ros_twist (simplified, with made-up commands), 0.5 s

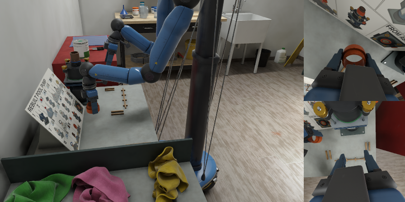R 415 -182 232, 32 3 -95, 10 -99 1, 58. L 509 61 65, 0 0 -100, 37 -93 0, 69. Base. Camera 364 1144 724, -14 -85 -50, -99 16 1

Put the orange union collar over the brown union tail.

right_twist: {linear: {x: 0.000, y: 0.000, z: 0.000}, angular: {x: 0.00, y: 0.00, z: 0.00}}
right_gripper: {position: 0.058}
left_twist: {linear: {x: 0.026, y: -0.058, z: 0.258}, angular: {x: -0.13, y: -0.18, z: 1.12}}
left_gripper: {position: 0.064}
cmd_vel: {linear: {x: 0.000, y: 0.000}, angular: {z: 0.000}}
